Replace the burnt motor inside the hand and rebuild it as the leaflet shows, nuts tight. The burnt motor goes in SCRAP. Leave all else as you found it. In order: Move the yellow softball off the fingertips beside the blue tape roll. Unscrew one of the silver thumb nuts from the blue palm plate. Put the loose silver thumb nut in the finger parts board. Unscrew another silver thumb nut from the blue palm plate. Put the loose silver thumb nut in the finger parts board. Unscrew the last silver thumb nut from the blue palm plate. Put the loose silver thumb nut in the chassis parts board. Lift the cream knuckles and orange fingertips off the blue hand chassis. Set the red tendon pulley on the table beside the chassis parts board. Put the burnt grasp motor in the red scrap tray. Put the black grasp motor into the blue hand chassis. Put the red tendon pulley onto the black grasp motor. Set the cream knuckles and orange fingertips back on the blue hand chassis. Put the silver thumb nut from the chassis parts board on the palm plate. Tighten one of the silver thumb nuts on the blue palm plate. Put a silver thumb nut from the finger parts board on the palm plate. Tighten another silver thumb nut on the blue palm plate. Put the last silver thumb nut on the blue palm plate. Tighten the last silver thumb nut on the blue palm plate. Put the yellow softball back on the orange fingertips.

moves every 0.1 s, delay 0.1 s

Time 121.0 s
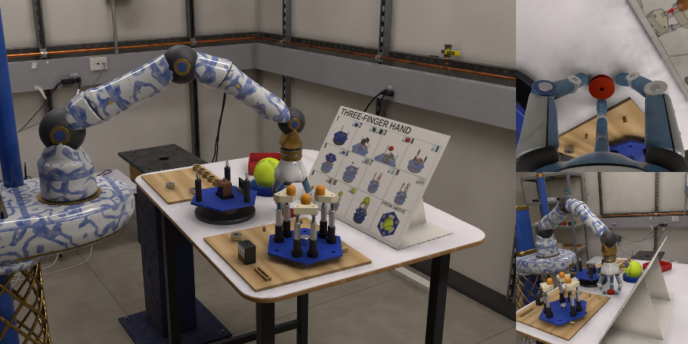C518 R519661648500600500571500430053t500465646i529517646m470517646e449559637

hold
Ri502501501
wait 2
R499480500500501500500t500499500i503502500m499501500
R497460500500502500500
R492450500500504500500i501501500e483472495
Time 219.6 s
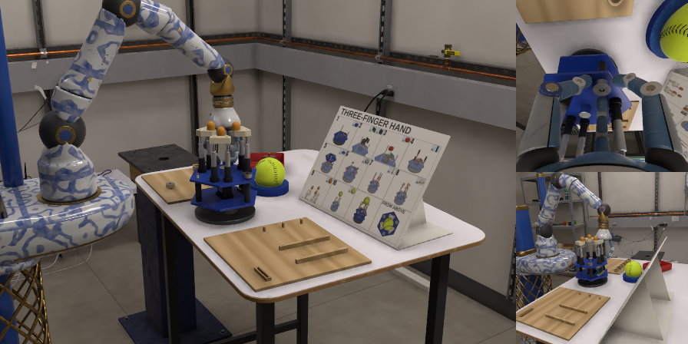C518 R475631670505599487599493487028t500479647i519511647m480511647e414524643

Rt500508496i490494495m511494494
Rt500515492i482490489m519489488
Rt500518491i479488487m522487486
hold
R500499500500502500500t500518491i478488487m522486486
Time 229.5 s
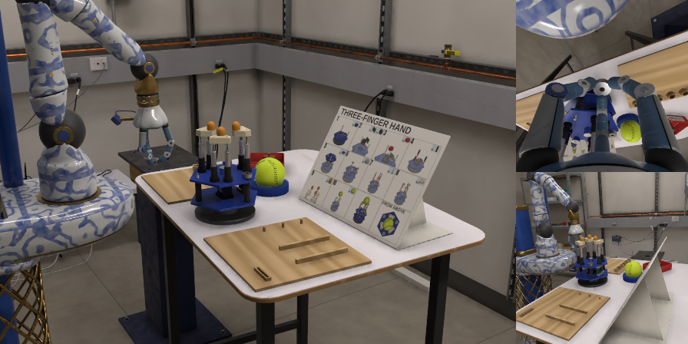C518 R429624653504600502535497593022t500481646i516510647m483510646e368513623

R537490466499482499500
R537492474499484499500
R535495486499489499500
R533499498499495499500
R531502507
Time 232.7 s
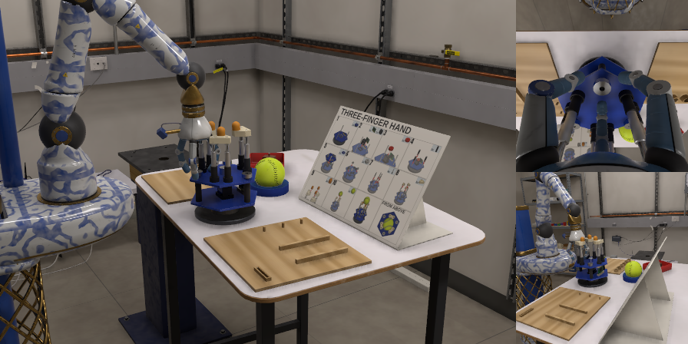C518 R457630643503600502508498600068t500457647i536520647m463521647e394515629

hold
hold
R496501498499500501500
R488502493498500503500
R485502488
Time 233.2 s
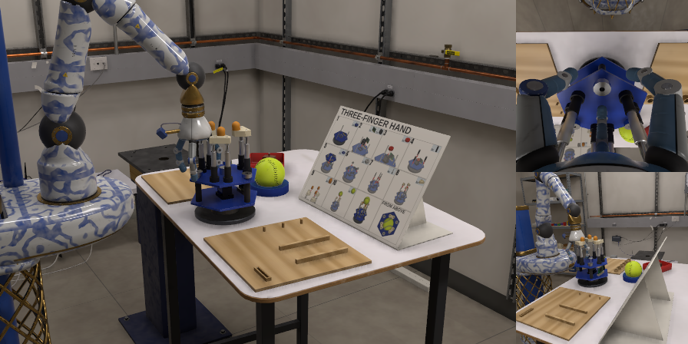C518 R455630642502600501508499600079t500452647i541524647m459524646e393515628

R489500483
R491499483500500501500
R489500487
R486500491
R485500497
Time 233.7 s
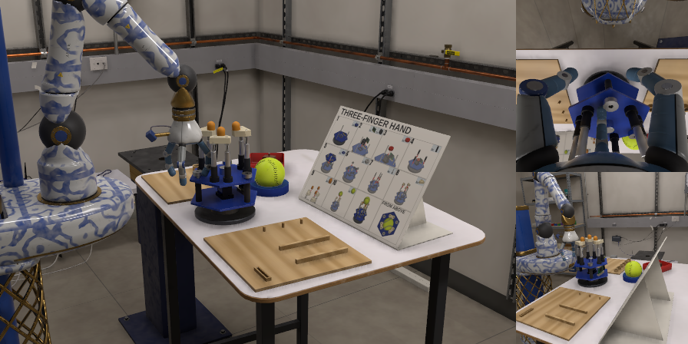C518 R449630634501600501508499600081t500452647i541524647m455524646e387514626

R486500502
R488500507m504502501
R491500511m506502501
R495500514m508508501
R501501515m506511501
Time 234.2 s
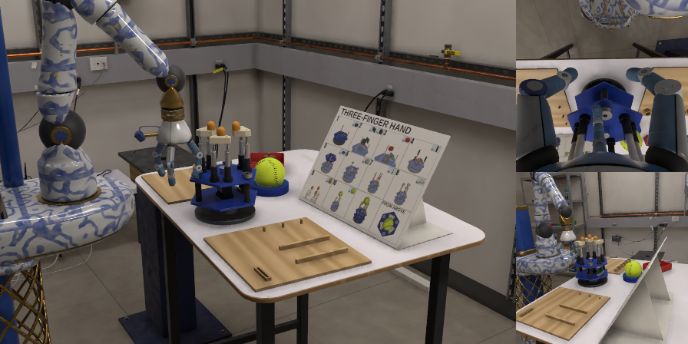C518 R442630636501600500509500600077t500452647i541524647m458514646e383513625

R507501514m501514501
R512502511m494514501
R515502506m489510501
R515501500m487506501
R512500495m490502500
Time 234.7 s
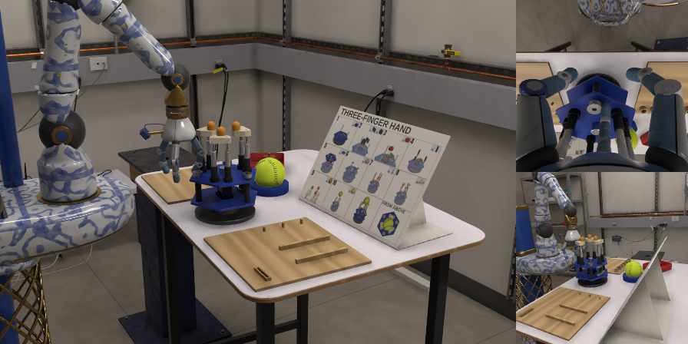C518 R447630641500600500508500600079t500452647i541524647m463530647e388514627

R508500491m493499500
R504499489m497497500
R499499488m502494500
R494500489
R490500491m505494500
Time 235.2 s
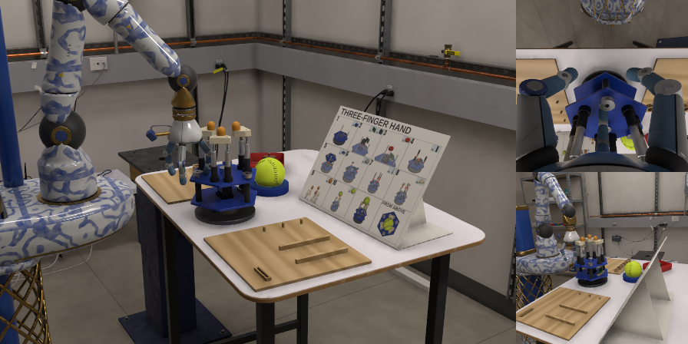C518 R449630635500600500508500600084t500452647i541524647m453528647e388514626

R486500495m508495500
R485500500m510496499
R487500506m512497499
R491500511m510499499
R495500514m507503500
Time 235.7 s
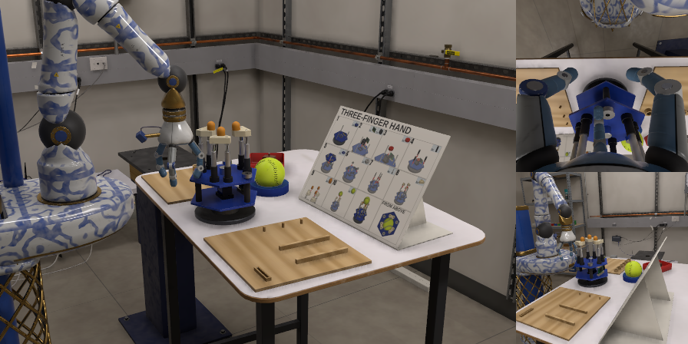C518 R443630635501600500509500600077t500452647i541524647m458516646e383513625

R500501515m503507501
R506501514m499510502
R511501510m495512502
R515502506m491514502
R516502501m486511502
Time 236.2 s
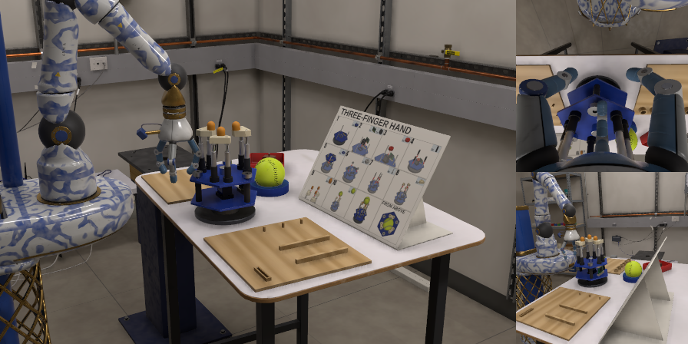C518 R445630641500600500508500600071t500452647i541524647m472522645e387514627

R514501495m485510502
R509500490m488505501
R504499488m493501500
R499500488m499493500
R494500489m502491500
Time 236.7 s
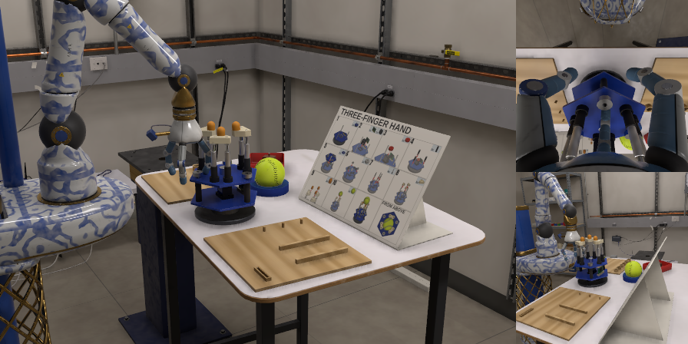C518 R450630637500600500508500600085t500452647i541524647m455533647e389514627

R490500492m506492500
R487500496m508492499
R485500500m511494499
R486500505m513496499
R490500510m513500500
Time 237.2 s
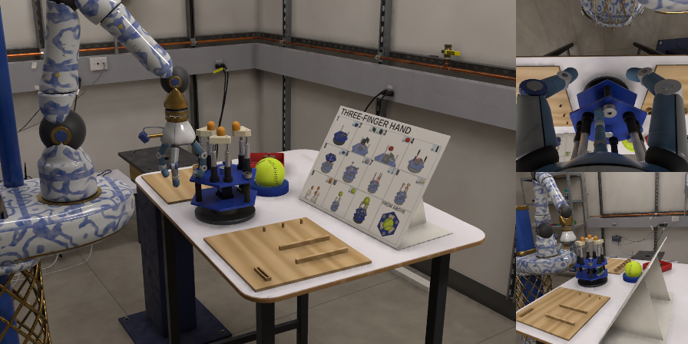C518 R444630634501600500509500600081t500452647i541524647m453519646e384513625

R495500514m509504500
R501501515m505507501
R507501514m499508501
R511501511m495510502
R514501506m490510502
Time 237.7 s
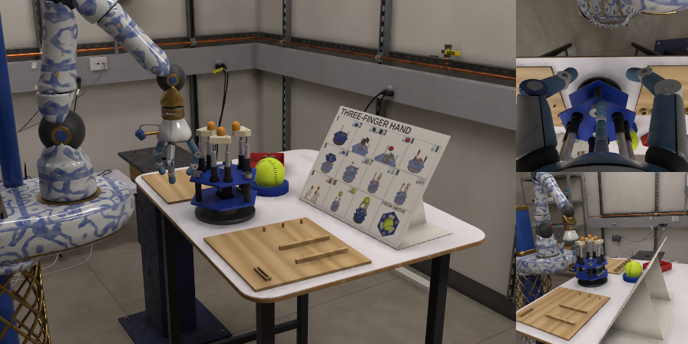C518 R444630640500600500508500600070t500452647i541524647m471518645e385514627

R515501500m486508502
R514501495m484506502
R510501491m485501501
R505500488m490497500
R499500487m496496500
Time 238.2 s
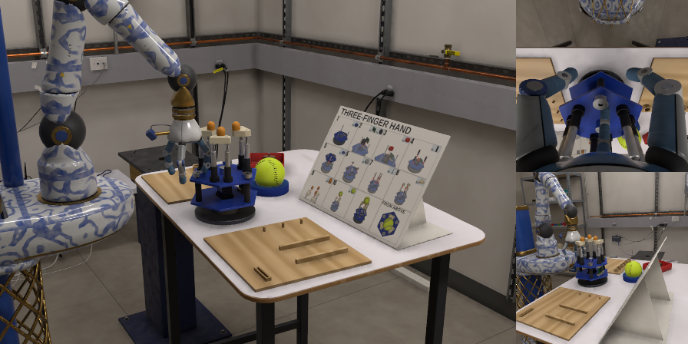C518 R450631638500600500508500600083t500452647i541524647m455530647e390514627

R494500489m503495500
R493500492m505496500
Rm508496500
Rm509497499
Rm510497499
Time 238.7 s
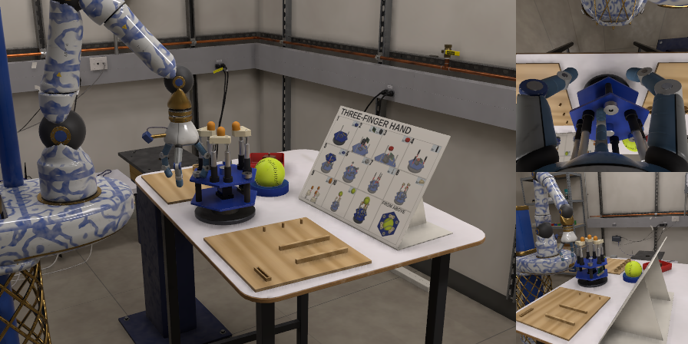C518 R448631634500600500508500600084t500452647i541524647m452525647e388514626

Rm510497499
Rm510498499
Rm510499500
hold
Rm509501500
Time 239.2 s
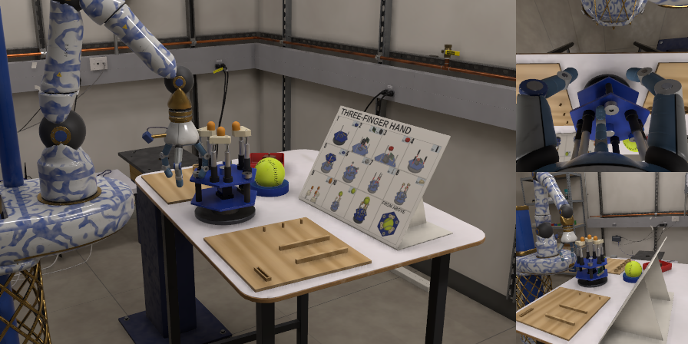C518 R448631634500600500508500600079t500452647i541524647m458521646e388514626

hold
Rm507503499
Rm506504499
R496500501
R490500500m504506500
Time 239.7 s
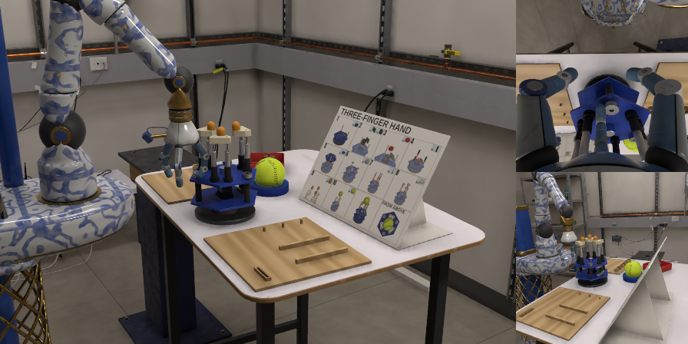C518 R448631634500600500508500600077t500452647i541524647m461520646e387514626

R486500502
R486500506m505507500
R490500511m504508500
R495500514m501509501
R501501514m497509501
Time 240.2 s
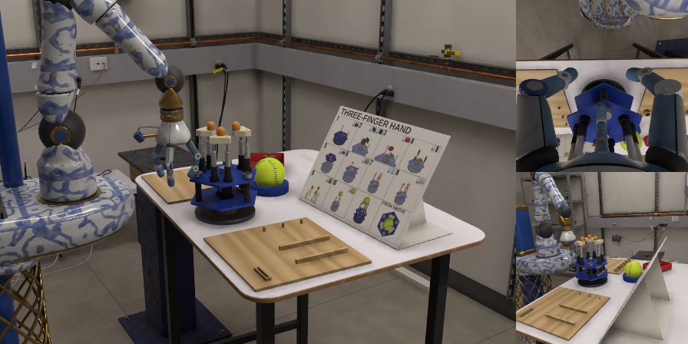C518 R442630636501600500509500600075t500452647i541524647m466522646e382513626

R506501513m495507501
R510500510m494506500
R512500505m495504500
R512500500m496496500
R511500495m497493500
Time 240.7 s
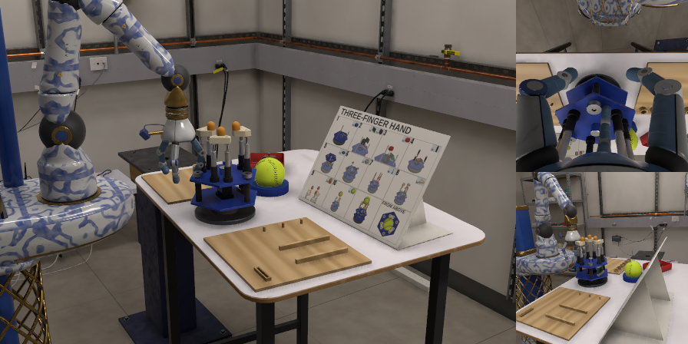C518 R446631641500600500508500600081t500452647i541524647m461532646e388514627

R509500491m499495500
R505500487m499493500
R499500486m500491500
R493500486m502489500
R489500489m506489500
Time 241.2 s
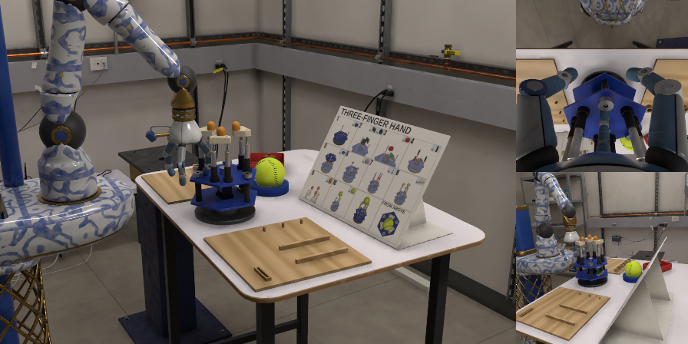C518 R449631636500600501508499600085t500452647i541524647m452529647e388514626

R485500494m509491500
R485499500m509495500
R486499506m507497500
R490500511
R495500513m502502500
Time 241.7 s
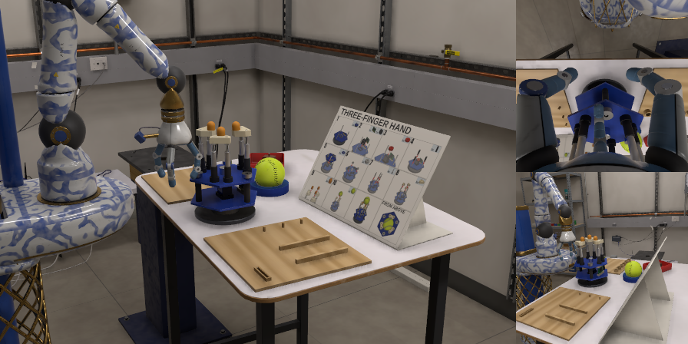C518 R442631635501600500508500600076t500452647i541524647m460516646e382513625

R501500513m500504500
R506501513m497506500
R510501510m495508501
R514501505m492510501
R515501499m489510501
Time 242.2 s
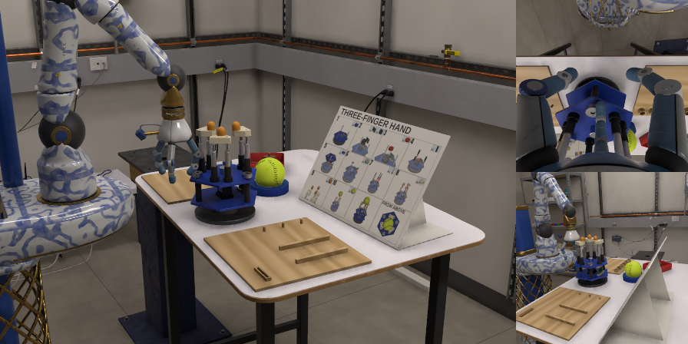C518 R444631641500600500508500600072t500452647i541524647m468519645e386514627

R514501493m487507501
R511500489500501500500m489505501
R506500486m492501501
R500500485m496497500
R495500487m500495500
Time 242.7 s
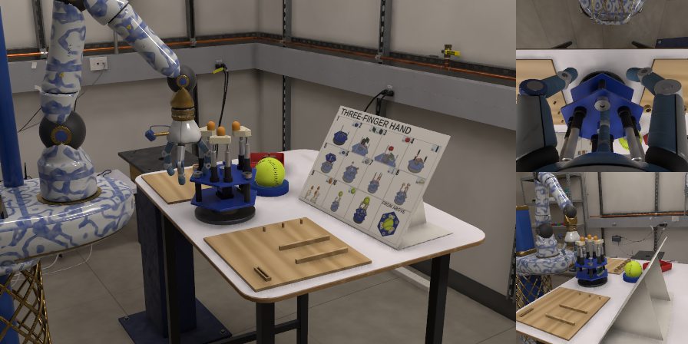C518 R449631637500600500508500600086t500452647i541524647m453534647e389514627

R490500490m504492500
R486500494m507489500
R485499500m512489500
R486500506m515492500
R489500511m515497500
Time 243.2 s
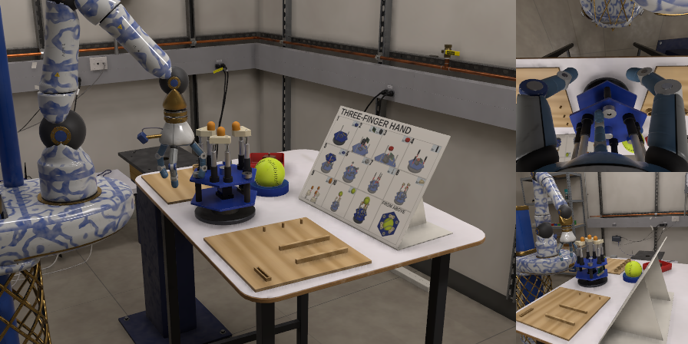C518 R444631634501600500509500600084t500452647i541524647m449520646e384513625

R493500514m513502500
R499501515m507506501
R506501513m501505501
R510500509m499506501
R513500505m495506501
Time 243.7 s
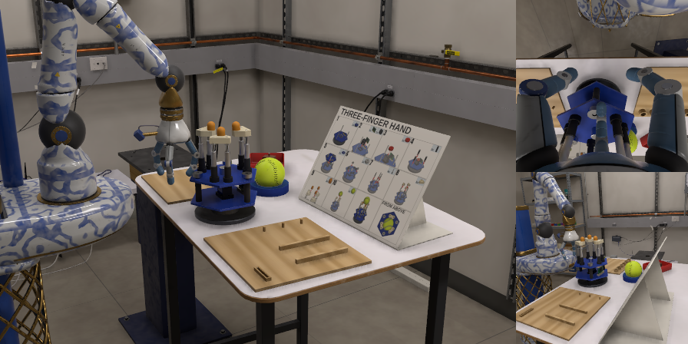C518 R443631641500600500508500600073t500452647i541524647m467520646e385514627

R517500501m492505501
R520500496m491503501
R519500495501497499500m491503501
R512500498502491498500m492498500
R507500501503487497500m498497500
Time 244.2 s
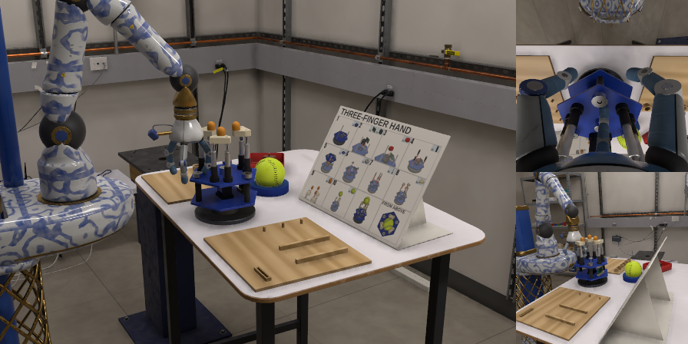C518 R452631640500600501504499600081t500452647i541524647m459527647e392515628

R506499502503486496500
R505499502503485496500m502498500
R505500502503485496500
R505500502503485496500
R506499502503485496500
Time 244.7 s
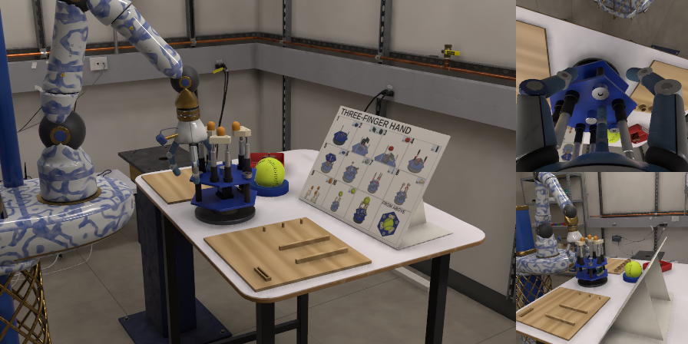C518 R455631642506600507476494597080t500452647i541524647m458524647e391514627

R504499502502488497500
R502500501501494499500
hold
hold
Rt500502500i498499500m502499500
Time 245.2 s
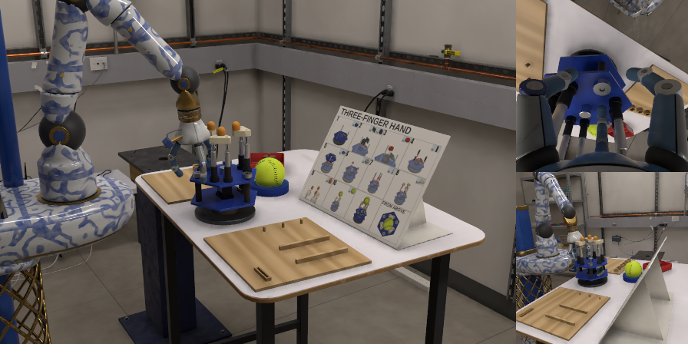C518 R457631642509599511462493592080t500452647i541524647m458524647e391514627

Rt500508500i493496500m507496500
R500500500500500500500t500512500i490494500m510494500
Rt500512500i490494500m511494500
Rt500513500i490494500m511493500
Rt500513500i489494500m511493500
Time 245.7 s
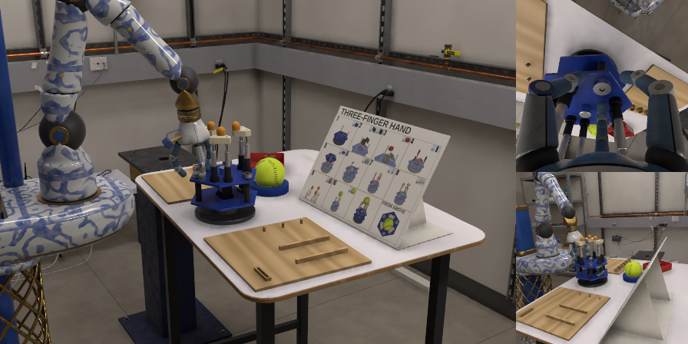C518 R457631642509599511462493592053t500466647i530518647m470517647e391514627

Rt500513500i489494500m511493500
Rt500513500i489494500m512493500
Rt500506500i489494500m508496500
Rt500506499i495497499m506497499
Rt500503499i499499500m503498499
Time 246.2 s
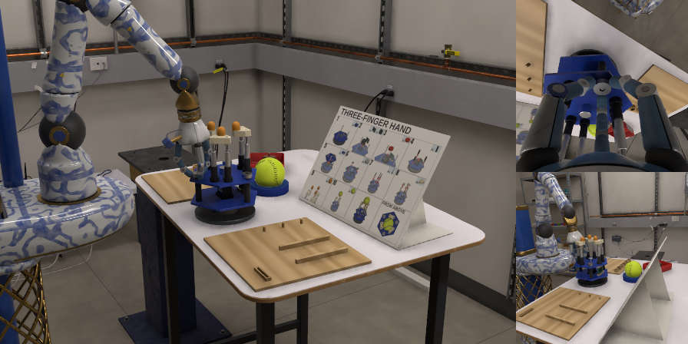C518 R457631642509599511462493592024t500480648i517510648m482510648e391514627

Rt500510496i491495495m512493494
Rt500517492i481489489m521488488
Rt500520490i477487486m524486485
R500500500500501500500t500516492i482490490m520488488
R500500500500507500500
R500500501500514501500t500517491i480489488m521487487
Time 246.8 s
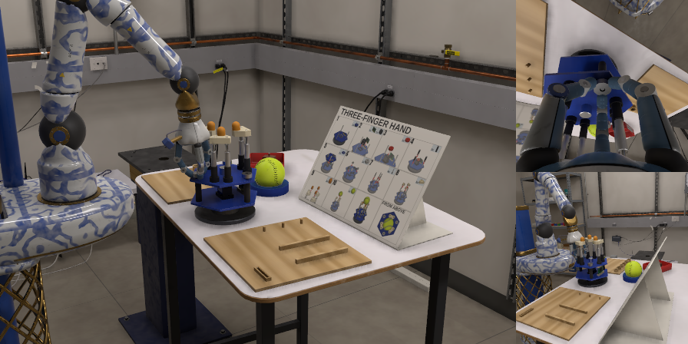C518 R457631642509599511464494593021t500482647i517509646m484510647e391514627

R500500501500518501500t500518491i478488487m522485486
R500500500500519500500t500520490i477488486m523485485
R500500500500520500500t500521489i474487484m525483483
R500500501500520500500
R500500501500519500500
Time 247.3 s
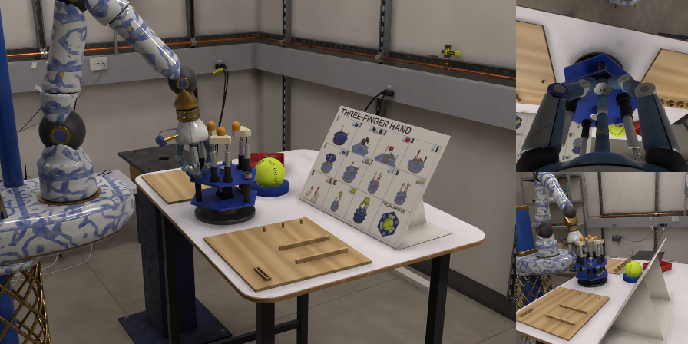C518 R457631642512599507498493600021t500482647i517509646m484510647e390514627

R500500501500519500500i474488484m524482483
R500500500500519499500
R500500500500519499500
R500500501500520500500
R500500501500519500500i473490484m523481483
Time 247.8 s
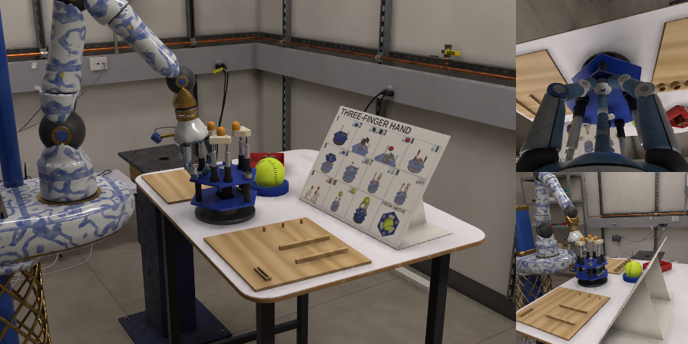C518 R457631642514599502534493594021t500482647i518508646m485511647e390514628

R500500500500512500500
R500500500i472492484m521479484
hold
Ri471493484m521477483
Rt500517492i477491488m519483487
Rt500507497i490498496m507492496
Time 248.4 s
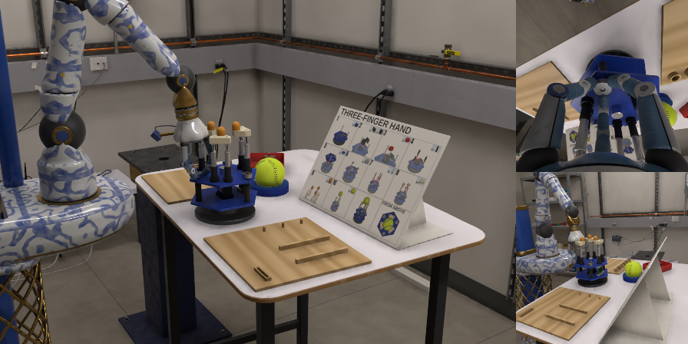C518 R457631642514599501546493588021t500482647i518507646m485512647e390514628

Rt500499500i500501500m500501500
Rt500499500i501501500m499501500
Rt500499500i501501500m499501500
Rt500498500i501501500m498500500
Rt500495500i503503500m495502500
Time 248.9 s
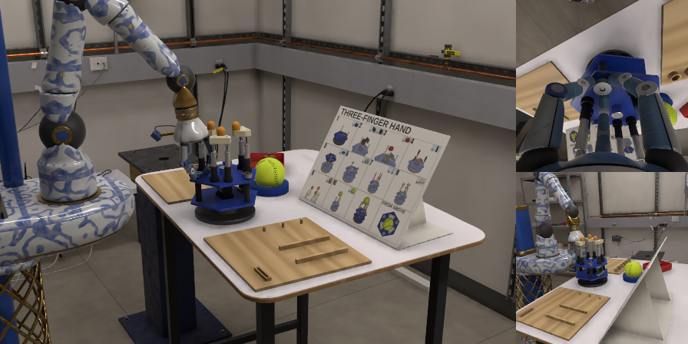C518 R457631642514599501547493588027t500479647i521508647m484514647e390514628

Rt500490499i507507500m491502499
Rt500493499i505506500
Ri502504500m495500500
hold
Rm499499500
hold
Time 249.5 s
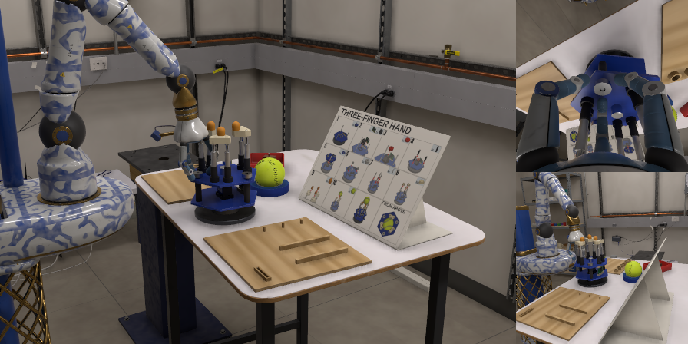C518 R457631642514599501547493588042t500471646i525515647m475515647e390514628

hold
R495488500t500495500i504503500m495503500
R487475500t500489500i509505500m491506500
R474473499t500485500i514508500m486508500
R466474498t500483500i516509500m485509500
R474466499499498501500t500482500i516509500m484509500
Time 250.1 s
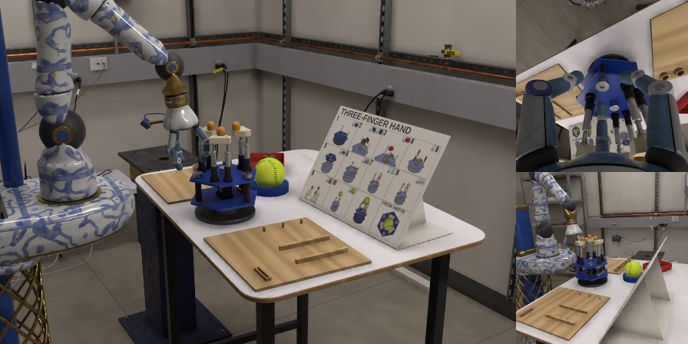C518 R447620642514599501547493588071t500456646i538522647m462522647e372513623

R487456500499496502500t500482500i516509500m484509500e466503494
R496451501499495503500t500482500i516509500m483509500
R500449501499495503500t500485500i514508500m486508500
R504451503500495502500t500491500
R508456506500495502500
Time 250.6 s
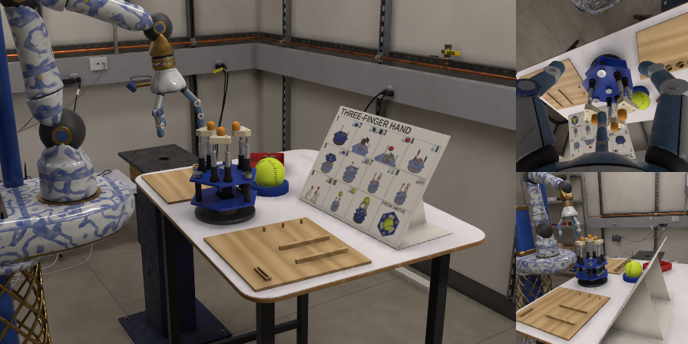C518 R443593642512599501539495592122t500430647i560534647m440534647e360514620

R515465513499495502500
R522475520499495502500
R530486527499495502500
R535494532500495502500
R539498536500495501500
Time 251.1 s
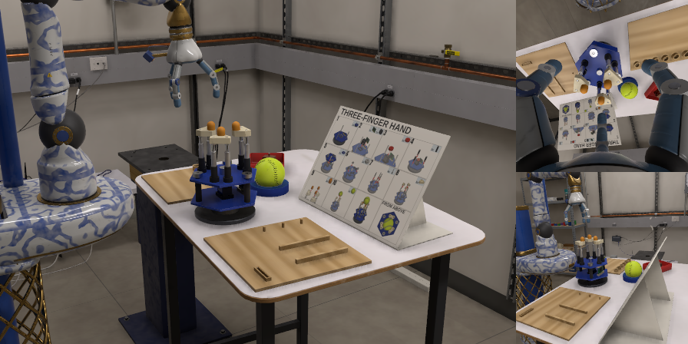C518 R456581654508600500530498595124t500429647i561535647m439535647e376513625

R540500537500495501500
R540501537500495501500
R540502537500495501500
R539505536501495500500
R537510534501495500500
